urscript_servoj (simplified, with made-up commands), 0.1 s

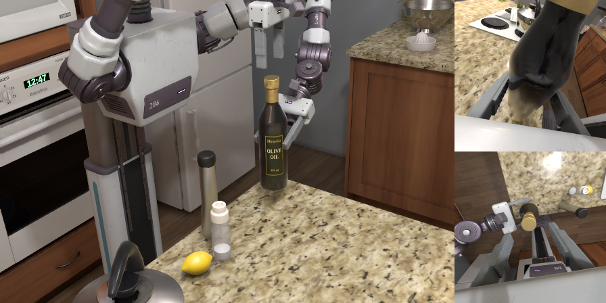R joints 148 -4 -112 83 -74 61 168, 431 39 380, 0 0 -100, 9 -100 0, 70. L joints -60 137 28 127 18 12 80, 433 35 174, 7 -90 -43, -100 -8 0, 69. Torso joints 769. Camera 1151 -1017 807, -56 69 -46, 79 61 -5
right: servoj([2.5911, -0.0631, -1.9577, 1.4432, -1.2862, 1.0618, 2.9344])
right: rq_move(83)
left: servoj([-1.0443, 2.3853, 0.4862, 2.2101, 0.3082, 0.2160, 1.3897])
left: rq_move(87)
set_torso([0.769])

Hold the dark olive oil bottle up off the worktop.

right: servoj([2.5920, -0.0627, -1.9532, 1.4465, -1.2867, 1.0602, 2.9385])
left: servoj([-1.0417, 2.3802, 0.4845, 2.2121, 0.3102, 0.2191, 1.3880])
left: rq_move(109)
